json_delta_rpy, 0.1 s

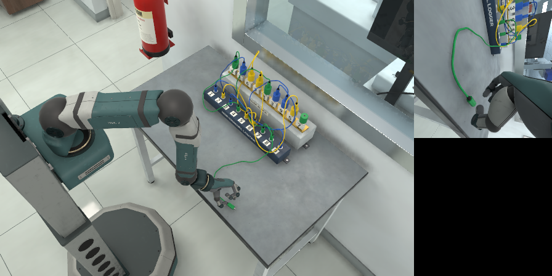R 386 -386 832, -9 -61 -79, 99 -15 0, 13, tips 17 28 107, 17 67 108, 7 44 74. Base. Camera -70 -766 2125, 38 42 -82, 73 -68 -1

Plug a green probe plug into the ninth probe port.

{"arm": {"position": {"x": 0.1, "y": -1.9, "z": -10.3}}}
